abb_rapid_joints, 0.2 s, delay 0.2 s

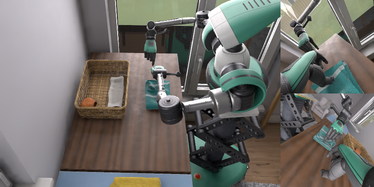R joints 12 74 -12 94 119 -81 -89, 395 -356 62, -1 14 -99, 0 99 14, 29, tips 15 17 124, 15 77 126, 6 44 74, -10 40 66, -21 39 60. L joints 87 12 -103 98 77 -28 0, 353 -206 46, 0 -20 -98, -1 98 -20, 30, tips 15 -16 124, 15 -78 125, 6 -44 75, -10 -40 66, -22 -39 59. Torso joints 227. Base. Camera 447 965 1141, 2 -69 -72, -100 -2 0
T_ROB_R: MoveAbsJ [12.5,74.5,-11.7,94.4,119.4,-81.2,-88.7], vmax, fine, tool0;
T_ROB_R: g_MoveTo 28.7;
T_ROB_R: Set_thumb [15.2,16.8,124.4];
T_ROB_R: Set_index [15.4,77.2,125.7];
T_ROB_R: Set_middle [6.0,43.7,74.4];
T_ROB_R: Set_ring [-9.8,40.4,65.9];
T_ROB_R: Set_little [-21.5,38.8,59.7];
T_ROB_L: MoveAbsJ [86.9,11.7,-103.3,98.3,76.6,-27.9,-0.4], vmax, fine, tool0;
T_ROB_L: g_MoveTo 29.9;
T_ROB_L: Set_thumb [14.9,-15.8,124.2];
T_ROB_L: Set_index [15.3,-77.7,125.4];
T_ROB_L: Set_middle [6.5,-43.8,74.6];
T_ROB_L: Set_ring [-9.7,-40.2,66.0];
T_ROB_L: Set_little [-21.6,-38.9,59.5];
Set_torso [227.5];
Set_base [0.0,0.0,0.0];

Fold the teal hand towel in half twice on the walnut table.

T_ROB_R: Set_thumb [15.0,16.9,124.4];
T_ROB_R: Set_index [15.4,77.1,125.7];
T_ROB_R: Set_middle [6.0,43.1,74.0];
T_ROB_R: Set_ring [-9.8,40.4,66.1];
T_ROB_R: Set_little [-21.3,38.8,60.1];
T_ROB_L: MoveAbsJ [88.5,9.4,-103.2,97.7,73.5,-32.9,6.9], vmax, fine, tool0;
T_ROB_L: g_MoveTo 22.8;
T_ROB_L: Set_thumb [14.9,-20.9,124.2];
T_ROB_L: Set_index [15.3,-72.5,125.4];
T_ROB_L: Set_middle [6.5,-43.8,74.7];
T_ROB_L: Set_ring [-9.7,-40.2,65.8];
T_ROB_L: Set_little [-21.4,-38.8,59.4];
Set_base [0.0,0.2,0.0];
